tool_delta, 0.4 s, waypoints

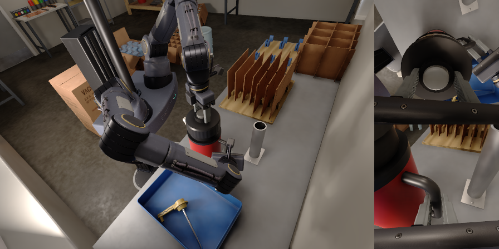R 74 656 444, 14 57 81, 98 1 -18, 16. L -13 491 506, 0 100 0, 49 0 -87, 58. Base. Camera 1536, -10 72 68, 99 14 0

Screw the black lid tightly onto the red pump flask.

R500500500500500500485 L501500501500500603490 B500500500
